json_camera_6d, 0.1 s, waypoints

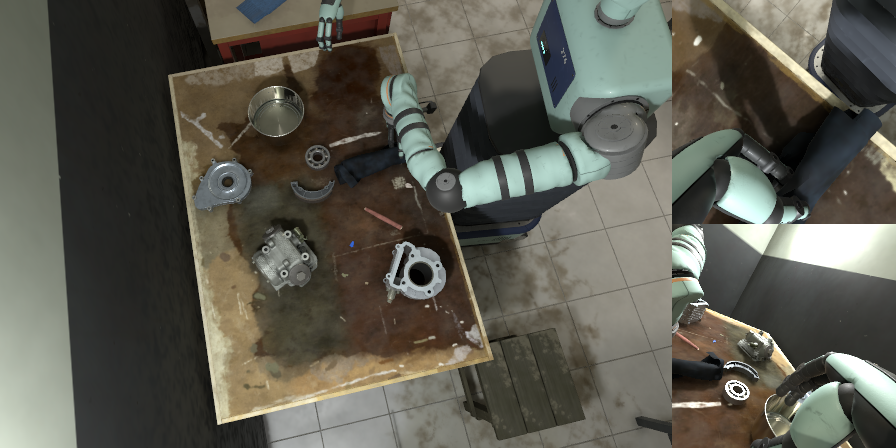R -6 -452 1107, 9 63 77, -47 71 -53, 44, tips 13 11 105, 18 68 105, 4 68 105. L 171 -195 1212, 15 89 43, 16 40 -90, 9, tips 12 -24 106, 18 -45 106, 1 -45 106. Base. Camera 1145, 1 -26 -97
{"right": {"position": [-0.006, -0.452, 1.107], "rotation": [0.879, 0.315, -0.358, -0.469, 0.709, -0.526], "gripper": 0.044, "thumb": [0.013, 0.011, 0.105], "index": [0.018, 0.068, 0.105], "middle": [0.004, 0.068, 0.105]}, "left": {"position": [0.171, -0.195, 1.212], "rotation": [0.976, -0.203, 0.080, 0.158, 0.405, -0.901], "gripper": 0.009, "thumb": [0.012, -0.024, 0.106], "index": [0.018, -0.045, 0.106], "middle": [0.001, -0.045, 0.106]}, "base": [0.000, 0.000, 0.000]}

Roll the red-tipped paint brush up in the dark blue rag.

{"right": {"position": [-0.006, -0.452, 1.107], "rotation": [0.879, 0.310, -0.363, -0.469, 0.702, -0.537], "gripper": 0.045, "thumb": [0.013, 0.011, 0.105], "index": [0.018, 0.069, 0.105], "middle": [0.004, 0.068, 0.105]}, "left": {"position": [0.171, -0.195, 1.212], "rotation": [0.975, -0.205, 0.082, 0.162, 0.413, -0.896], "gripper": 0.000, "thumb": [0.016, -0.058, 0.091], "index": [0.016, -0.024, 0.096], "middle": [0.004, -0.034, 0.100]}, "base": [0.000, -0.001, 0.000]}
